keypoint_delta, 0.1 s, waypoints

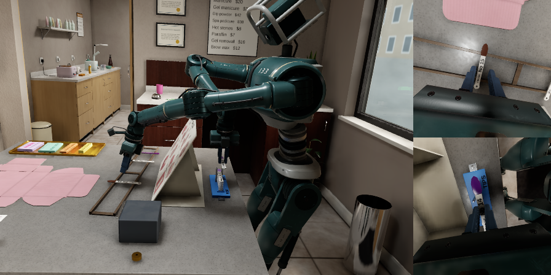R 88 432 1189, 0 99 11, 100 -1 6, 12. L -299 472 1153, -27 96 2, 6 -1 100, 28. Base. Camera 547, 1 28 96, 100 -5 0

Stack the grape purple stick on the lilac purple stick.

R501506500511500501486500500 L500499500 B500500500
